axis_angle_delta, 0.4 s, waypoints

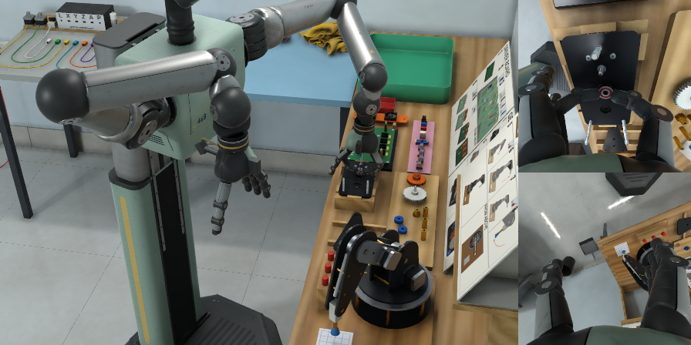R 400 -295 396, 1 -1 -100, 0 100 -1, 126, tips 0 -75 145, 23 74 147, 0 74 147, -23 74 147. L 353 382 49, -4 -2 -100, 98 18 -4, 14, tips 0 18 129, 23 -78 145, 0 -14 131, -23 -78 145. Camera 1134 -1301 1353, -46 68 -57, 84 54 -4

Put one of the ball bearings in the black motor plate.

right position: 0.0 0.0 0.0; index: 0.0 0.0 0.0; middle: 0.0 0.0 0.0
left position: -0.1 -0.7 -0.4; gripper: 0.0; thumb: 0.0 -1.4 -0.9; index: 0.0 -0.1 0.0; middle: 0.0 2.3 -1.6; ring: 0.0 0.0 0.0
